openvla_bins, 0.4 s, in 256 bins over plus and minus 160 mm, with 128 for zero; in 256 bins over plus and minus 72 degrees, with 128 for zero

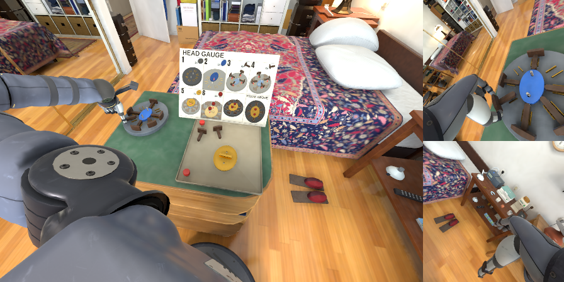R 476 41 304, 0 64 77, 97 -17 15, 96, tips 15 -12 123, 21 106 124, 4 106 125, -13 107 122, -28 104 102. L -396 -107 734, 1 64 77, 57 63 -53, 24, tips 15 -20 124, 15 -72 126, 7 -45 63, -10 -42 56, -22 -42 51. Base. Camera 554, 0 -64 -77

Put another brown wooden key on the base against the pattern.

128 128 128 128 128 128 255 128 128 128 128 128 128 128 128 128 128 128 128 128 128 128 128 130 129 128 127 128 22 128 128 128 128 128 128 128 128 128 128 128 128 128 128 128 128 128 128
